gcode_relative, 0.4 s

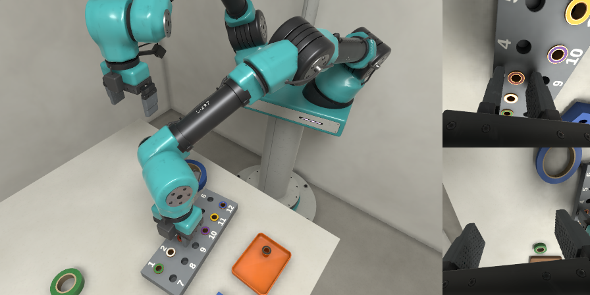R 637 -234 244, 0 0 -100, 0 100 0, 94. L 788 -19 47, -1 0 -100, 3 100 0, 31. Camera 1031 216 632, -64 -34 -69, -47 88 0

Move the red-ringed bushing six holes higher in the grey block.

T2 G91 G1 X-0.2 Y-0.4 Z-6.8
